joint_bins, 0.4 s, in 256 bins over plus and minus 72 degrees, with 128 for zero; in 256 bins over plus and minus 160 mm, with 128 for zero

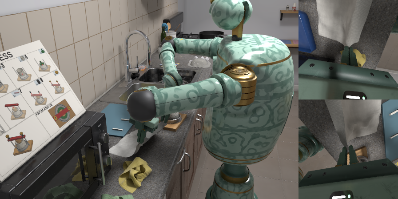R joints 96 23 -112 128 96 -95 66, 333 -85 98, 20 -7 -98, 93 -31 22, 8. L joints 94 36 -110 121 91 -82 6, 400 116 101, 21 -7 -98, -93 29 -22, 2. Torso joints 430. Base. Camera 128 1126 726, 20 -90 -39, -98 -21 -4

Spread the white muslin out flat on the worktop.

118 125 125 127 121 132 131 11 122 128 123 130 124 129 131 0 127 128 128 128
